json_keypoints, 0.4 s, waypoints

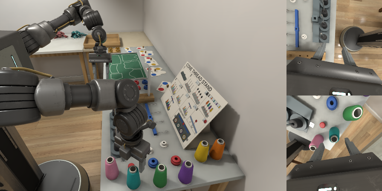R 645 -201 142, -1 0 -100, 85 -53 -1, 66. L 439 233 243, 2 -43 -90, -100 -6 0, 52. Base. Camera 694 -550 675, -3 82 -57, 100 4 1
{"right": {"points": [645.9, -201.5, 262.3, 608.5, -178.4, 142.5, 681.7, -224.5, 142.0]}, "left": {"points": [436.2, 283.9, 351.7, 403.0, 230.5, 243.3, 475.3, 234.9, 243.2]}, "base": [0.0, 0.0, 0.000]}

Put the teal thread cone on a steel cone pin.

{"right": {"points": [644.7, -201.8, 195.8, 608.0, -178.6, 75.9, 681.2, -224.6, 75.7]}, "left": {"points": [436.4, 282.8, 351.7, 403.1, 229.6, 243.2, 475.4, 234.1, 242.9]}}
